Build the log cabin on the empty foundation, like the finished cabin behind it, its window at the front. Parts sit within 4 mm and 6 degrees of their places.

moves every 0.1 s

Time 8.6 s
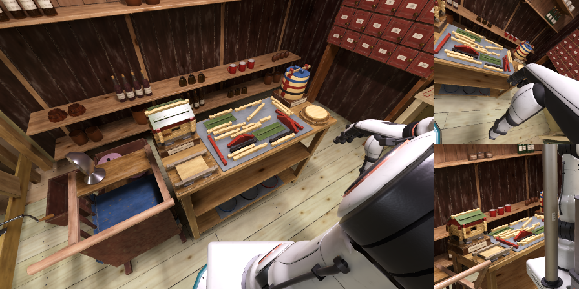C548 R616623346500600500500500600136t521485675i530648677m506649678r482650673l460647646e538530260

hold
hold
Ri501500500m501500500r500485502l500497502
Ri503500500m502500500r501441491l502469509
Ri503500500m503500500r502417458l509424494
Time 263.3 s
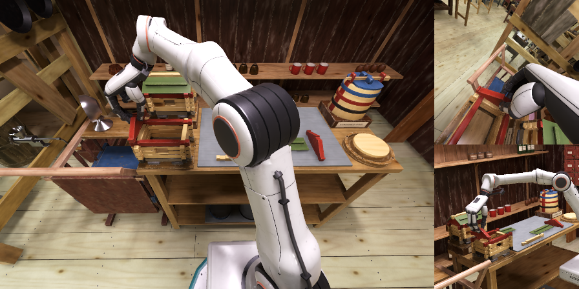C548 R425606380501600499400501498013t521549677i533583678m509583678r486561579l469560572e513543299

hold
R502499499
hold
hold
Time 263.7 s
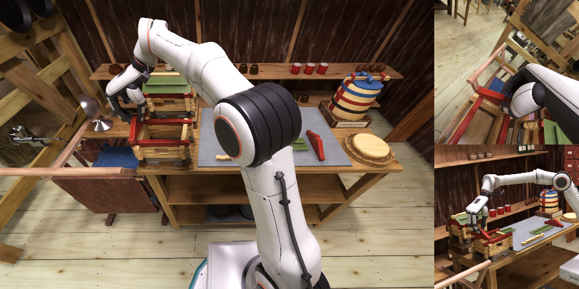C548 R425606380500600500400500498013t521549677i533583678m508583678r486561579l469560572e514543299

R501502500500499500500
R502506500
R502509500
R501508499
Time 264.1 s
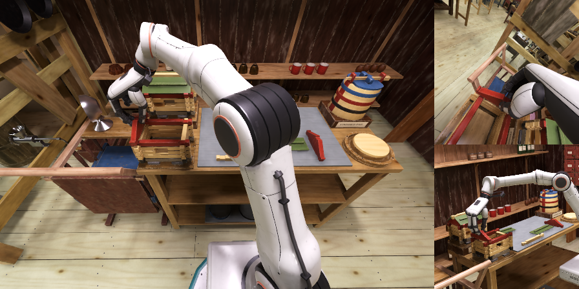C548 R425610380500600500400500498013t521549677i533583678m508583678r486561579l469560572e513543299

R501507498
R501505498
R501501499
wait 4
R502499499
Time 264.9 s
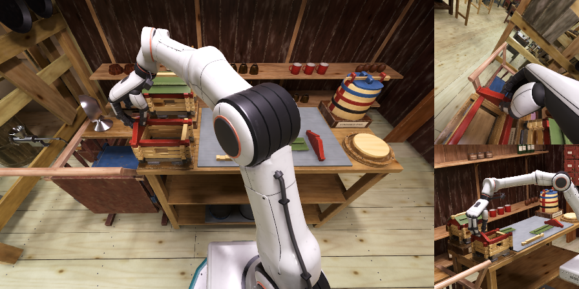C548 R425612380500600500400500498013t521549677i533583678m508583678r486561579l469560572e513543299

hold
hold
hold
Rt500509497i499496498m500494497
R501499499500500499500t501500500i500499500m500499500
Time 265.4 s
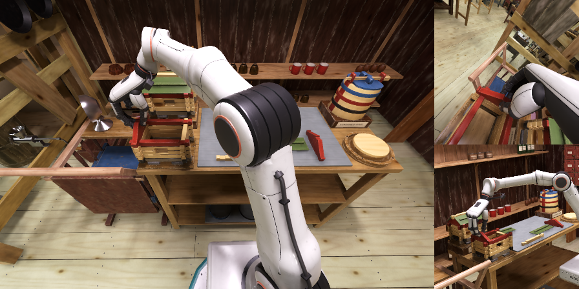C548 R425612380500600500400500498013t521548677i533583678m509583678r486561579l469560572e514543299

Rt500499500i500501500m500501500
Rt500499500i500502500m500502500
Rt500499500i500503500m500503500
Rt500498500i500503500m500503500
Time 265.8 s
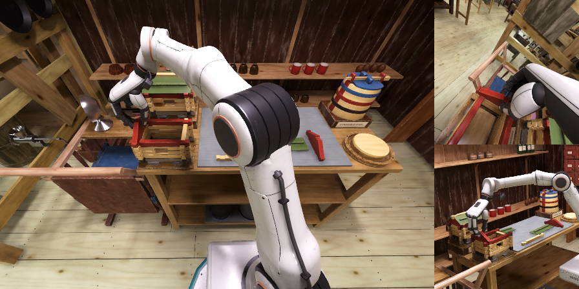C548 R425612380501600499400501498018t521546677i533586678m509586678r486561579l469560572e513543300

Rt500495500i500506500m500506500r500498505l501497503
Ri500504500l500498504
Rr500498510l501497508
R501497499t500501500i500499500m501500500r500498507l501499505
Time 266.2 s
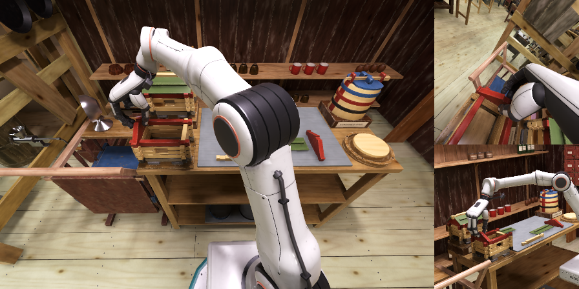C548 R425612380501600499400501498028t521542677i533590678m509591678r486558587l469556579e513543300

R502488499i500499500m500499500r500500505
R505478499r500500503l501500502
R516472499500501500500r500500503l500500502
R529472500500502500500l500500502
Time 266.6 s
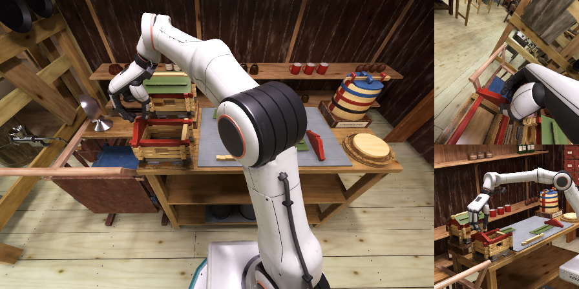C548 R430603380501600500400501498025t521543677i533590678m509590678r486558592l469556582e515542298

R542482501500505500500r500499502l500500502
R550495502500509500500
R552504502499513500500l501500502
R551507501499516500500l501499501
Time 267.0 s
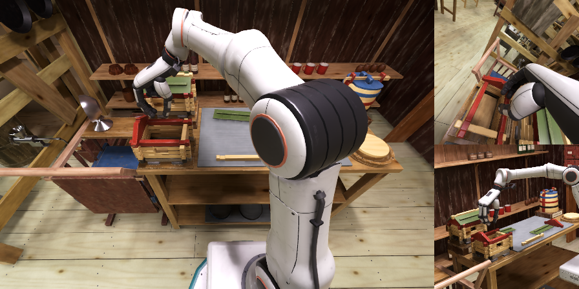C548 R448601381500600499401500511025t521543677i533590678m509590678r486557594l470556584e525536289

R547507501500517499500
R541506501500518499500
R535505500500518499500
R533505500500518498500
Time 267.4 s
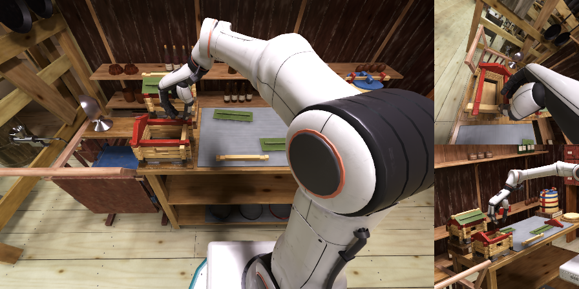C548 R468604382499600499409500541025t521543677i533590678m509590678r486557594l470555584e532532277

R531504500500518498500
R530504501501518499500
R529504501501518499500
R529504501500518499500
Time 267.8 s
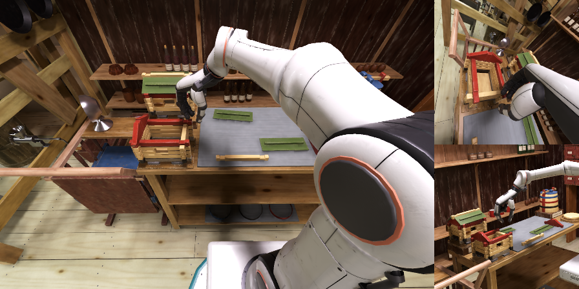C548 R480607382500600499423500564025t521543677i533590678m509590678r486557594l470555584e536530268

R529504501500518499500
R529504501501518499500
R528504500501518499500
R528504500500518499500
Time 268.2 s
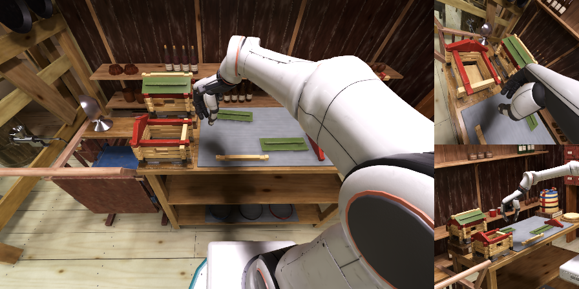C548 R493609382499600499444501583025t521543677i533590678m509590678r486557594l470555584e538530260

R529504501500518499500
R529504501500518499500
R529504501500518499500
R529504501501518498500
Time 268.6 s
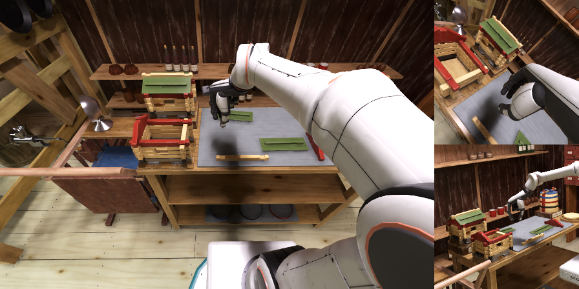C548 R505611383499600499469501595025t521543677i533590678m509590678r486557594l470555584e539530254

R528505501500518498500
R528504501500518499500
R529505501500519499500
R528505501500518499500
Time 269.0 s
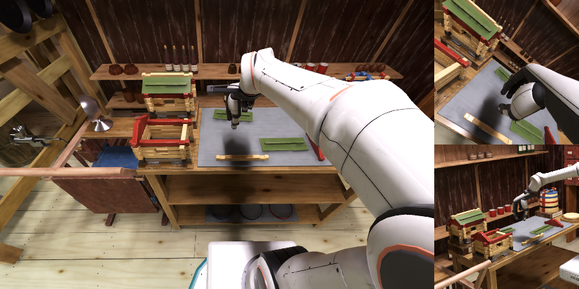C548 R518614383499600499497501600025t521543677i533590678m509590678r486557594l470555584e540531251

R528505501500518498500
R528504501500518498500
R528504501500518499500
R529504501500518499500
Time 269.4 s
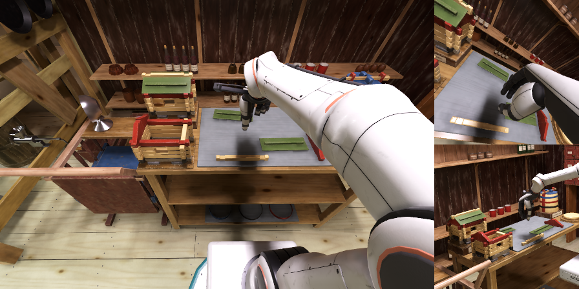C548 R530616384498600499524501597025t521543677i533590678m509590678r486557594l470555584e539531250

R529505501500518498500
R529505501500519498500
R529505502500519499500
R528504502499518499500
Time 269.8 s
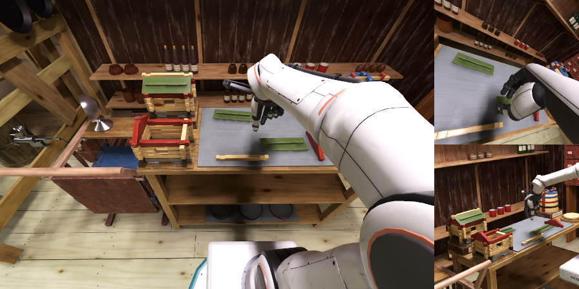C548 R543618384499600500550501586025t521543677i533590678m509590678r486557594l470555584e539530252

R529505501499518498500
R529505501500518498500
R528505501500518499500
R528504502500518499500
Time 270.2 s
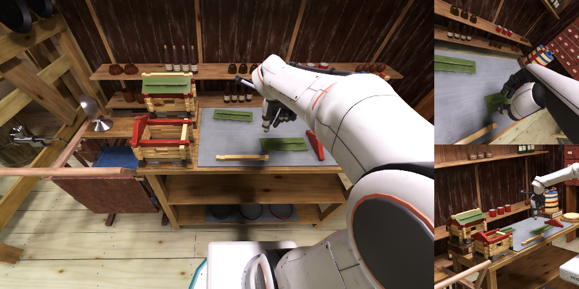C548 R555620384499600500572501570025t521543677i533590678m509590678r486557594l470555584e538530257

R529504502499519499500
R529505501499519499500
R529505501500518499500
R529505501500518499500
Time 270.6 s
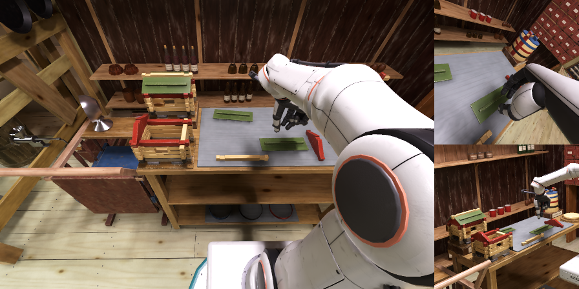C548 R568622385499600500588501547025t521543677i533590678m509590678r486557594l470555584e538530264

R532506502499518498500
R534507502499518499500
R540507502500519499500
R544507502500518499500
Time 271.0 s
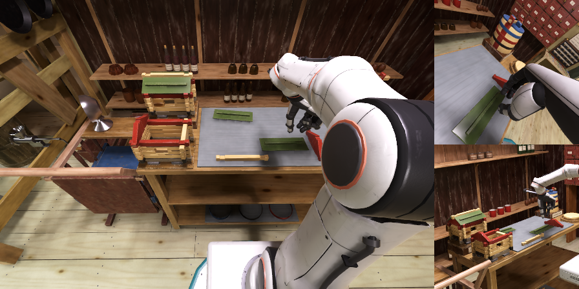C548 R584625386499600500598501520025t521543677i533589678m509590678r486557594l470555584e540531274

R548508502500516499500
R551509502500513499500
R548510501500509499500
R543510501500506499500
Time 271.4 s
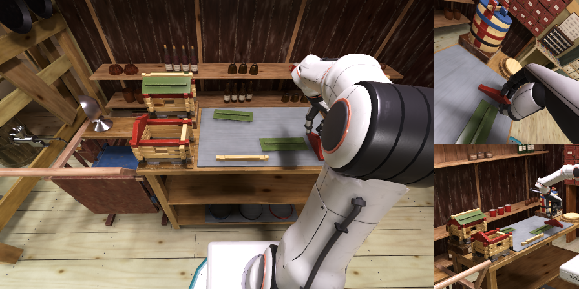C548 R605630386499600499600501503025t521543677i533589678m509590678r486557594l470555584e544534285

R531511501500503498500
R519511500500501498500
R508507500
hold
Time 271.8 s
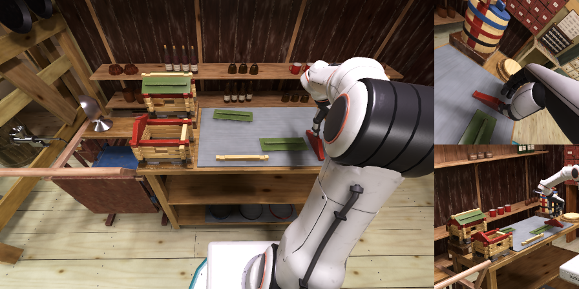C548 R612634386500600499600500501025t521543677i533589678m509590678r486557594l470555584e548536289

hold
hold
hold
hold
R498499500
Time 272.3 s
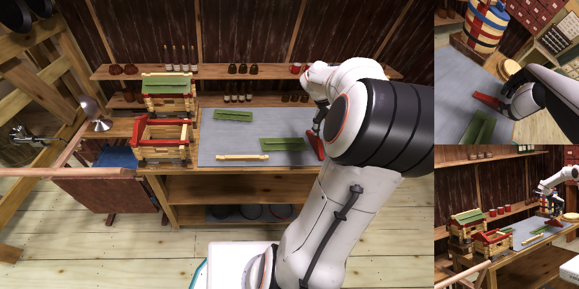C548 R612634386500600499600500501025t521543677i533589678m509590678r486557594l470555584e548536289

hold
hold
hold
R499507499
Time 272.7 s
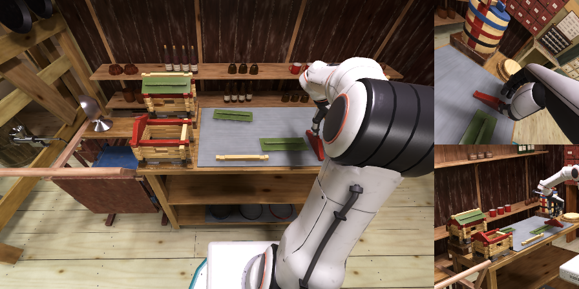C548 R612634387500600499600500501025t521543677i533589678m509590678r486557594l470555584e547536289

R498513498
R498516498
R499514499501500500500
R499512499
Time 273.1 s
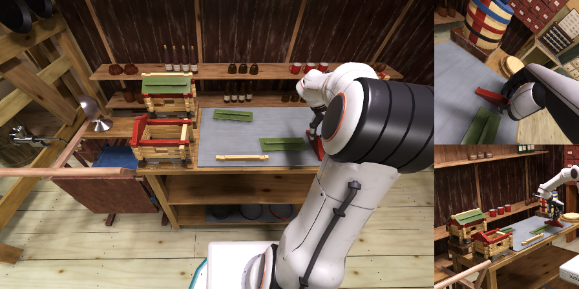C548 R611640386500600500600500501025t521543677i533589678m509590678r486557594l470555584e548536291

R500509499
hold
hold
hold
Rt500507500i500495500m500495500
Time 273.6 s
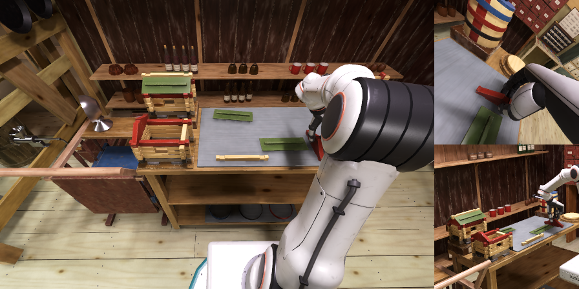C548 R611642386500600500600500501025t521543677i533589678m509590678r486557594l470555584e548536291

R500500500
Rt500507500i500495500m500495500
Rt500502499m500494500
Rt500506498i500498499m500498499
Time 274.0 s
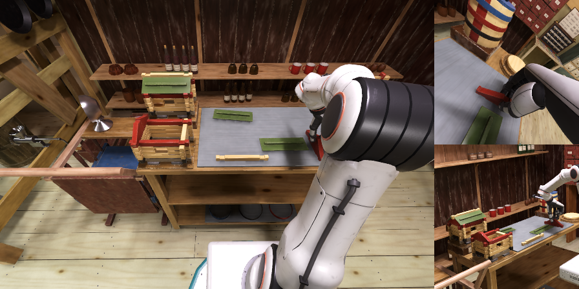C548 R611643387500600500600500501015t521548678i534585678m509585679r486557594l470555584e548537291

Rt501513496i499495498m500495497r500501497l500501497
Rt502521493i499492497m500493496r500500496l501500496
Rr500500496l501501496
Ri498491497m499491496r500500496l501501496
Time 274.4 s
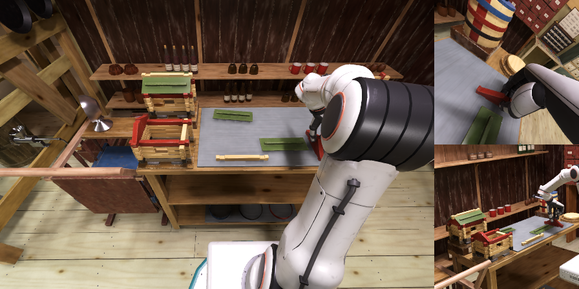C548 R611643387500600500600500501013t522551676i534585678m509585678r486557590l470556581e548537292

Ri498491497r500500496
Rr500501496l500501497
Rr499501496l500501497
hold
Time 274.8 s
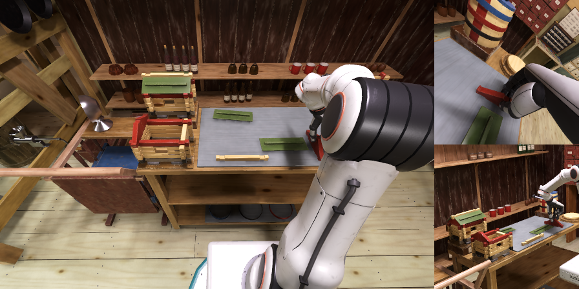C548 R611643387500600500600500501013t521551676i533585678m509585678r486558585l470557577e548537291

Rr499501496l500501497
hold
R500494499r500501497l500501497
R500484499r500502498
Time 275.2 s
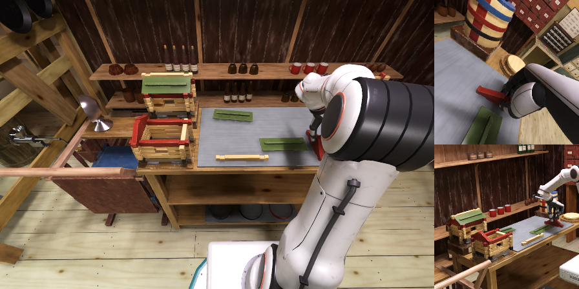C548 R611643386500600500600500501013t521551676i533585678m509585678r486558581l469559574e548536291

R492476498
R477475497
R463478497r500502499
R453484497
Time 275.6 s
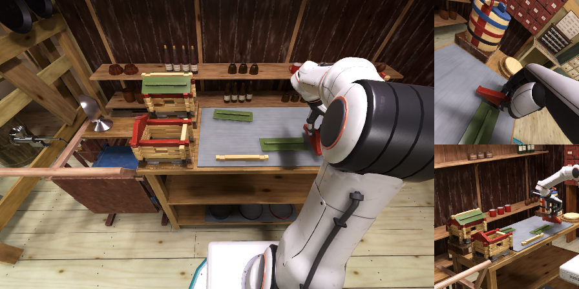C548 R602632386501600501600499501013t521551676i533585678m509585678r486560580l469559572e544534286

R449488497
R448489497
R448489497
R447489497
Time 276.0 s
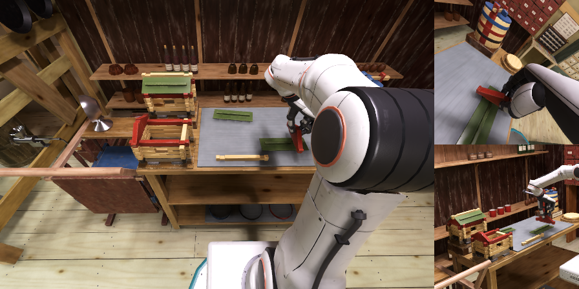C548 R583628385501600501600499501013t521551676i533585678m509585678r486561579l469559572e539533281

R447489497
R449489496
R449490497499501502500
R448490497
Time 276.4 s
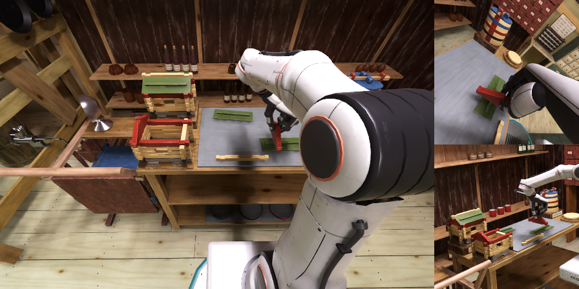C548 R558622384501600501600499500013t521551676i533585678m509585678r486561579l469559572e536532280

R447489497
R448489496
R449489497
R448489497
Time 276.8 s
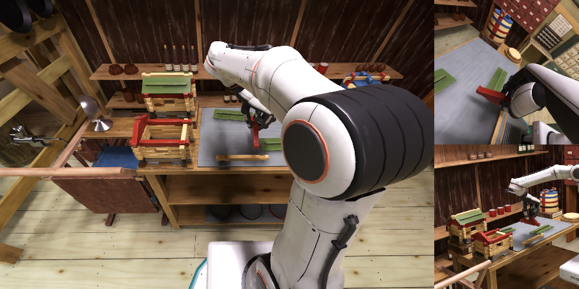C548 R535617383501600500600499500013t521551676i533585678m509585678r486561579l469559572e531533282

R449490497
R448489497
R449490497
R449489497
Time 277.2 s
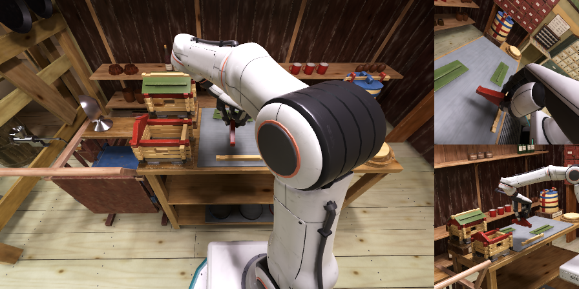C548 R512613382501600500600499500013t521551676i533585678m509585678r486561579l469559572e525535286

R448489497
R448489497
R449490497
R449489497
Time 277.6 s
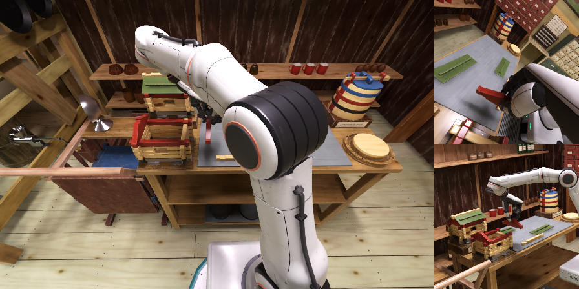C548 R490608381501600500600499500013t521551676i533585678m509585678r486561579l469559572e515539292

R451490497
R455493497
R464498498
R476504499500500501500t501517495
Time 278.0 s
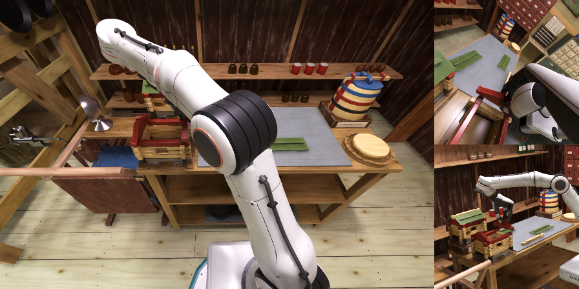C548 R471605381501600500600499500013t521551676i533585678m509585678r486561579l469559572e505546298

R488506499
R496503499
hold
hold
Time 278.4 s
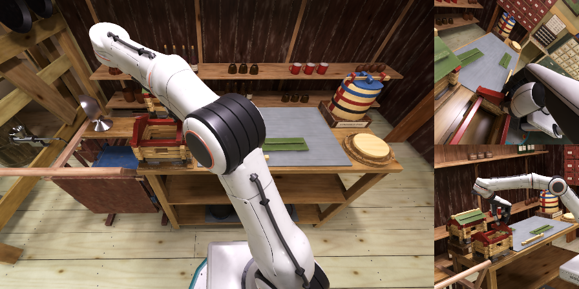C548 R467607381501600500600499500013t521550677i533585678m509584678r486561579l469559572e503548299

hold
hold
hold
R503498499
hold
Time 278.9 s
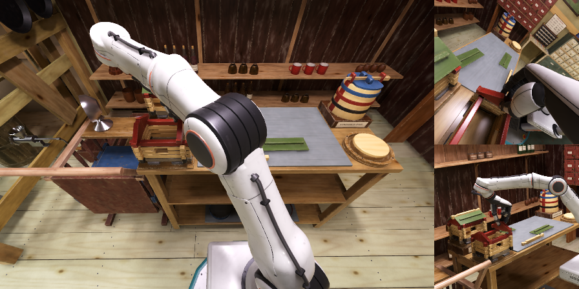C548 R467607381500600500600500500013t521550677i533585678m509584678r486561579l469559572e503547299

hold
hold
R501503499500501499500
R501506500
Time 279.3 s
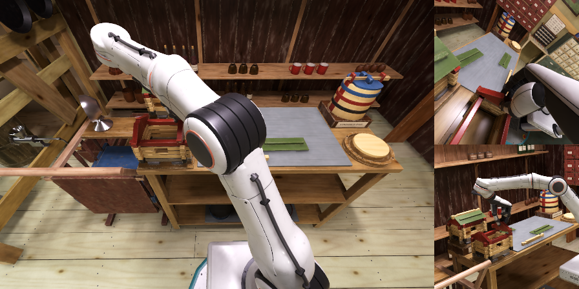C548 R467608381501600500600499499013t521550677i533585678m509584678r486561579l469559572e503548299

R501508500500500499500
R501508499
R501507498
R501505499
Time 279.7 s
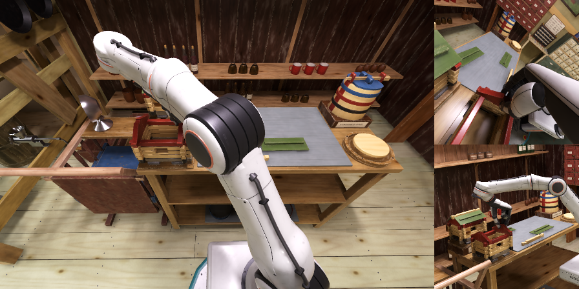C548 R467611381502600500600498499013t521551677i533585678m509584678r486561579l469559572e502548299

R501502499
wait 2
Rt501513496i499493498m500493497
R501502499499500500500t500505499i500498499m500498499
Rt500499500i500501500m500501500
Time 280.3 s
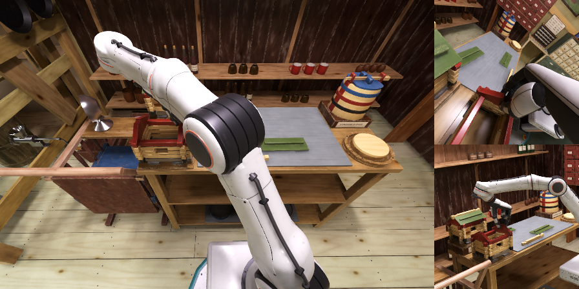C548 R467612381502600499600498499014t521550677i534585678m509585677r486561579l469559572e502548300

Rt500499500i500501500m500501500
Rt500498500i500502500m500502500
R501499499t500498500i500502500m500502500
Rt500494500i500505500m500505500r500499502l500499502
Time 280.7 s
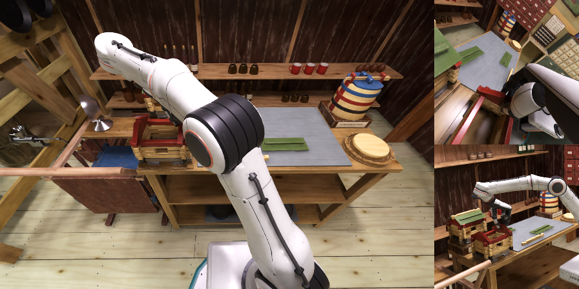C548 R467612381502600499600498499019t521547677i534588678m509587678r486561579l469559572e502548300

hold
Ri500502500m500502500r500497508l500499506
Rr500498505l502496506
Rr500496506l501498508
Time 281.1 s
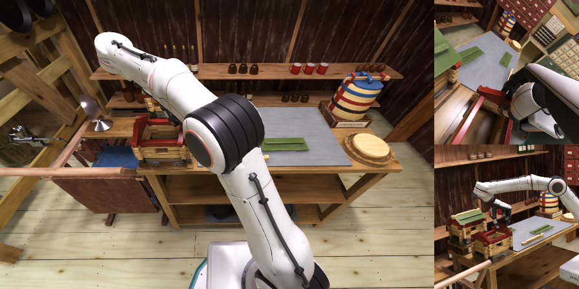C548 R467612381502600499600498499027t521542677i534591678m509590678r486558586l469557578e502548300

Rr500497505l501499506
Rt500505500i500497500m500497500r500500507l500500505
R502497499t500506500i500496500m500496500
Rt500506500i500496500m500496500
